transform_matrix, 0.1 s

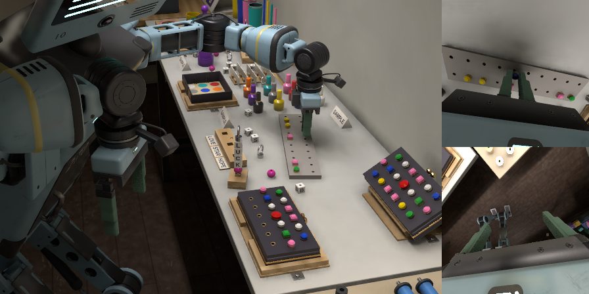R 332 -314 260, 0 0 -100, 0 -100 0, 110. L 549 421 43, 0 0 -100, 23 -97 0, 14. Base. Camera 670 -1060 827, -20 84 -50, 97 24 0
right matrix: 1.000 0.000 0.001 0.332 0.000 -1.000 0.000 -0.314 0.001 0.000 -1.000 0.260; gripper: 0.110
left matrix: 0.972 0.235 -0.003 0.549 0.235 -0.972 0.001 0.421 -0.002 -0.001 -1.000 0.043; gripper: 0.014
base: 0.000 0.000 0.000

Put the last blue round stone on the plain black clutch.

left matrix: 0.968 0.252 -0.003 0.548 0.252 -0.968 0.001 0.398 -0.002 -0.001 -1.000 0.060; gripper: 0.000
